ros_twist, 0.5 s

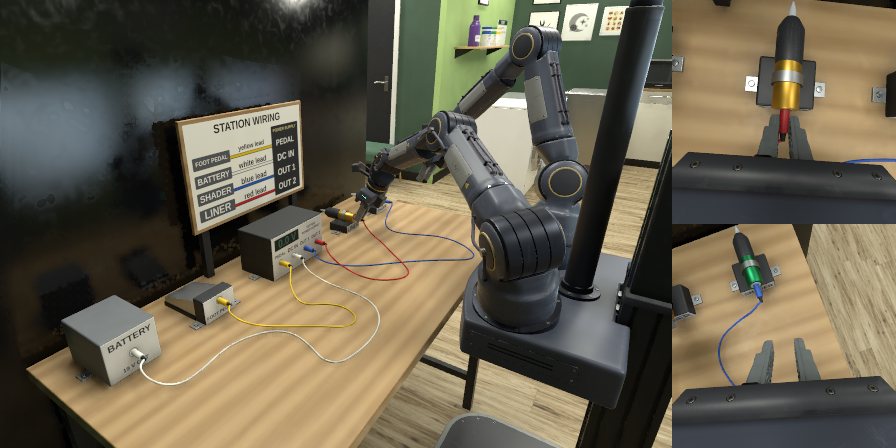R 499 -396 974, 46 -12 -88, -25 -97 0, 24. L 620 -180 874, 46 1 -89, 1 -100 0, 11. Base. Camera -54 914 1398, 53 -75 -39, -82 -57 -1

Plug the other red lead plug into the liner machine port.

right_twist: {linear: {x: -0.001, y: 0.000, z: 0.000}, angular: {x: 0.00, y: 0.00, z: 0.00}}
right_gripper: {position: 0.024}
left_twist: {linear: {x: 0.003, y: 0.000, z: 0.001}, angular: {x: 0.00, y: -0.01, z: 0.00}}
left_gripper: {position: 0.024}
cmd_vel: {linear: {x: -0.001, y: 0.000}, angular: {z: -0.001}}
